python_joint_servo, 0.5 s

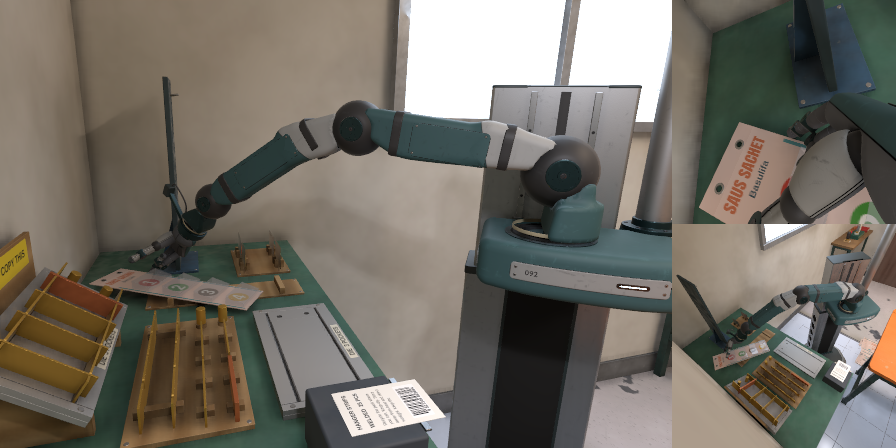R joints 89 74 49 14 101, 106 -826 61, 60 -61 -52, -78 -31 -55, 72, tips 15 -12 123, 16 105 124, 6 44 74. Torso joints 644. Base. Camera 847 -87 412, -91 -34 -25, -35 94 2
arm.servo_j([1.551, 1.295, 0.857, 0.253, 1.758])
arm.gripper.move(0.072)
arm.move_thumb(0.015, -0.012, 0.123)
arm.move_index(0.016, 0.105, 0.124)
arm.move_middle(0.006, 0.044, 0.074)
torso.move(0.644)
base.move(0.000, 0.000, 0.000)

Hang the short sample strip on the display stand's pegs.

arm.servo_j([1.512, 1.261, 0.926, 0.217, 1.759])
arm.move_middle(0.006, 0.044, 0.075)
